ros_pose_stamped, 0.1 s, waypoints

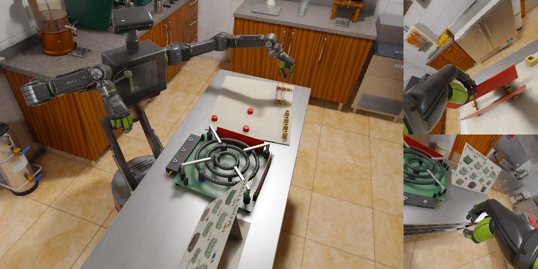R 441 -281 1167, 0 0 -100, 100 0 0, 24, tips 15 28 125, 23 66 125, 6 66 125, -10 40 66, -22 39 59. L 438 734 1056, 7 5 -100, -80 -59 -9, 0, tips 15 -40 124, 24 -52 126, 6 -53 125, -10 -41 57, -22 -42 51. Base. Camera 1350 -643 1948, -58 49 -65, 62 78 3
right_pose: {position: {x: 0.4407, y: -0.2805, z: 1.1672}, orientation: {x: 0.707, y: 0.707, z: -0.001, w: 0.001}}
right_gripper: {position: 0.0236}
right_thumb: {thumb_x: 0.0153, thumb_y: 0.0275, thumb_z: 0.1246}
right_index: {index_x: 0.0234, index_y: 0.0661, index_z: 0.1250}
right_middle: {middle_x: 0.0063, middle_y: 0.0661, middle_z: 0.1251}
right_ring: {ring_x: -0.0097, ring_y: 0.0402, ring_z: 0.0657}
right_little: {little_x: -0.0215, little_y: 0.0393, little_z: 0.0594}
left_pose: {position: {x: 0.4378, y: 0.7337, z: 1.0556}, orientation: {x: -0.891, y: 0.452, z: -0.019, w: 0.040}}
left_gripper: {position: 0.0000}
left_thumb: {thumb_x: 0.0152, thumb_y: -0.0396, thumb_z: 0.1240}
left_index: {index_x: 0.0243, index_y: -0.0518, index_z: 0.1255}
left_middle: {middle_x: 0.0062, middle_y: -0.0530, middle_z: 0.1246}
left_ring: {ring_x: -0.0102, ring_y: -0.0413, ring_z: 0.0570}
left_little: {little_x: -0.0217, little_y: -0.0416, little_z: 0.0514}
base: {forward: 0.0000, left: 0.0000, turn_left: 0.000}

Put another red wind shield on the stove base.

right_pose: {position: {x: 0.4366, y: -0.2784, z: 1.1692}, orientation: {x: 0.707, y: 0.707, z: 0.000, w: 0.001}}
right_gripper: {position: 0.0245}
right_thumb: {thumb_x: 0.0145, thumb_y: 0.0272, thumb_z: 0.1247}
right_index: {index_x: 0.0234, index_y: 0.0662, index_z: 0.1249}
right_ring: {ring_x: -0.0097, ring_y: 0.0402, ring_z: 0.0658}
right_little: {little_x: -0.0214, little_y: 0.0393, little_z: 0.0594}
left_pose: {position: {x: 0.4342, y: 0.7360, z: 1.0558}, orientation: {x: -0.891, y: 0.452, z: -0.019, w: 0.040}}
left_thumb: {thumb_x: 0.0171, thumb_y: -0.0584, thumb_z: 0.1165}
left_index: {index_x: 0.0214, index_y: -0.0419, index_z: 0.1215}
left_middle: {middle_x: 0.0059, middle_y: -0.0454, middle_z: 0.1208}
left_ring: {ring_x: -0.0100, ring_y: -0.0427, ring_z: 0.0556}
left_little: {little_x: -0.0215, little_y: -0.0422, little_z: 0.0507}
base: {forward: 0.0174, left: -0.0265, turn_left: -0.027}
